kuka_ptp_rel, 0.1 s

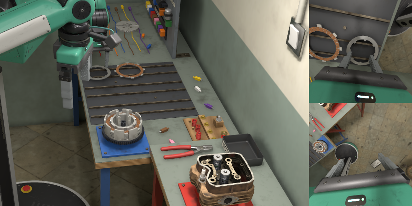R joints 156 81 -132 123 -70 105 -139, 394 -423 503, 0 0 -100, 0 -100 0, 110. L joints 46 93 -115 129 -146 41 -5, 182 446 48, 0 -1 -100, -92 -40 1, 56. Torso joints 769. Base. Camera 728 -1354 1138, -14 82 -56, 98 20 5

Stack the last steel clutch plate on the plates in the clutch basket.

L: PTP_REL {A1 0.00, A2 -0.11, A3 0.01, A4 0.00, A5 -0.05, A6 0.07, A7 0.12}
